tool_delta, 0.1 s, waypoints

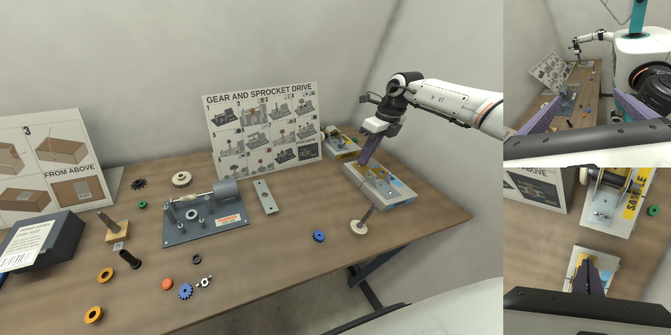R 400 435 500, 0 100 -1, 91 0 42, 3. L -313 118 -20, 76 45 46, 51 2 -86, 128. Base. Head -17 43. Camera 1362, 0 69 73, 100 0 0

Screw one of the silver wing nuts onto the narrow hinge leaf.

R502500502500500599497 L500500500500500500500 B500500500 E502500
